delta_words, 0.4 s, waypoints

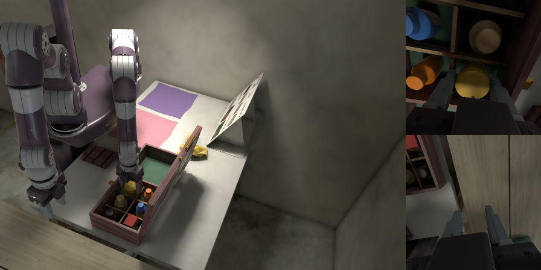R -362 816 550, 0 100 -1, -35 -1 -94, 42. L -185 1004 795, 0 100 -1, -93 1 36, 62. Base. Camera 1060, 7 66 75, 99 -11 0

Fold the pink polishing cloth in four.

R right 39 down 6 away 43 ccw 5 L right 12 up 79 away 19 ccw 9 B500500500
